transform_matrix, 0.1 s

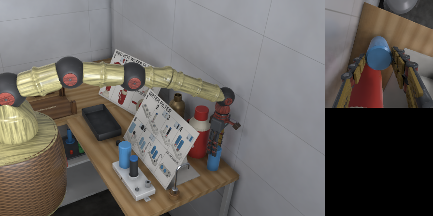R 863 -141 122, -1 0 -100, -86 -51 1, 56. Camera 85 -1185 1156, 36 76 -55, 92 -39 5
matrix: 0.507 -0.862 -0.006 0.863 -0.862 -0.507 0.000 -0.141 -0.003 0.005 -1.000 0.122; gripper: 0.056

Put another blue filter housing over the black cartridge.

matrix: 0.507 -0.862 -0.007 0.862 -0.862 -0.507 0.001 -0.143 -0.004 0.006 -1.000 0.135; gripper: 0.044
